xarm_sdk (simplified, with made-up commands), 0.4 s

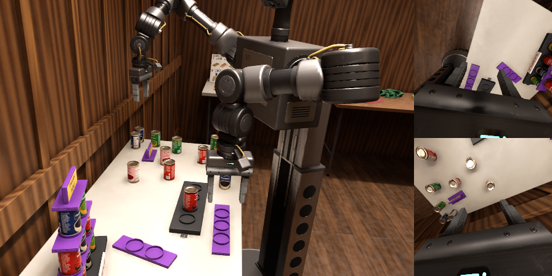R 490 -291 378, 0 0 -100, 60 80 0, 76. L 400 400 297, 0 0 -100, 95 -30 0, 69. Base. Camera 726 1064 750, -34 -86 -37, -94 35 6
right.set_servo_cartesian([489.7, -291.5, 378.3, 179.8, 0.0, 143.4])
right.set_gripper_position(587)
left.set_servo_cartesian([400.1, 399.8, 297.2, 180.0, 0.0, 72.3])
left.set_gripper_position(532)
base.move(0.0, 0.0, 0.0)

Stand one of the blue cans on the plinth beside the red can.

right.set_servo_cartesian([475.9, -380.0, 322.4, 179.9, 0.0, 125.8])
left.set_servo_cartesian([399.8, 400.1, 297.4, 180.0, 0.0, 72.3])
base.move(-0.1, 0.0, 0.0)
